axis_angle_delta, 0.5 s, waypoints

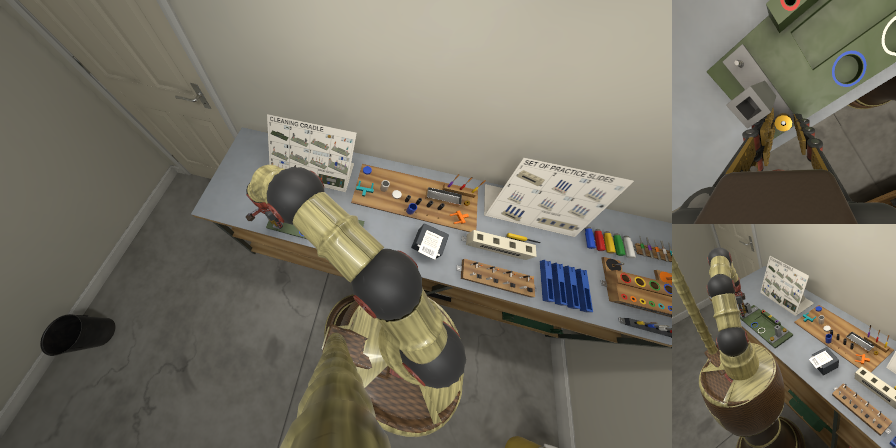R 342 603 53, 0 0 -100, -51 -86 0, 32. Base. Camera 32 219 1015, 37 12 -92, 31 -95 0

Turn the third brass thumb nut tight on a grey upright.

position: -0.1 0.1 -0.1; rotation: 0.00 0.00 1.00 48.2
base: 0.0 0.0 0.0
